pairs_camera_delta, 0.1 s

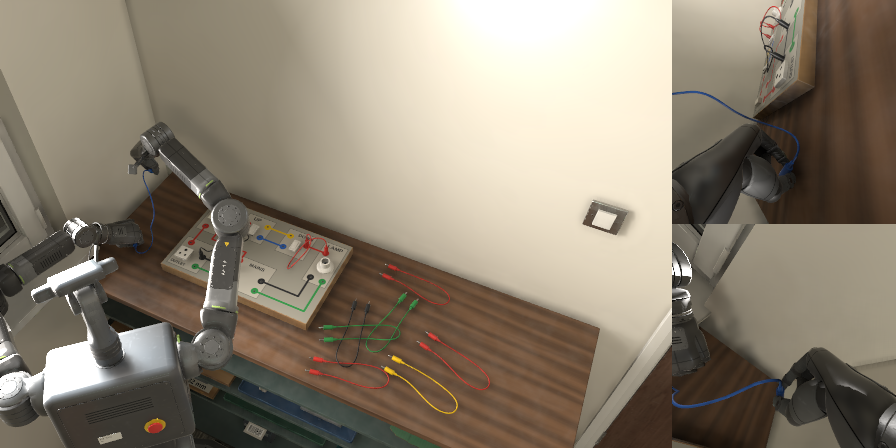R -547 -161 1863, 12 50 86, -85 -40 35, 0, tips 15 36 124, 16 57 125, 7 45 63, -10 43 56, -22 41 51. L -635 61 1977, -5 25 97, -96 24 -11, 1, tips 15 -34 124, 16 -56 125, 6 -45 62, -10 -43 56, -22 -42 50. Base. Camera 2364, 2 -68 -74

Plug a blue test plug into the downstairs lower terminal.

R: position x=+0 y=+0 z=+0 rotation rx=-0.1 ry=+0.0 rz=+0.0 grip=-1 thumb thumb_x=+4 thumb_y=+26 thumb_z=-11 index index_x=+5 index_y=-24 index_z=-12 middle middle_x=+0 middle_y=+0 middle_z=+0 ring ring_x=+0 ring_y=+0 ring_z=+0 little little_x=+0 little_y=+0 little_z=+0 | L: position x=+0 y=+2 z=+2 rotation rx=+0.1 ry=+0.0 rz=+0.0 grip=+1 thumb thumb_x=+0 thumb_y=+1 thumb_z=+0 index index_x=+0 index_y=-1 index_z=+0 middle middle_x=+0 middle_y=+0 middle_z=+1 ring ring_x=+0 ring_y=+0 ring_z=+0 little little_x=+0 little_y=+0 little_z=+0 | base forward=+0 left=+0 turn_left=+0.0
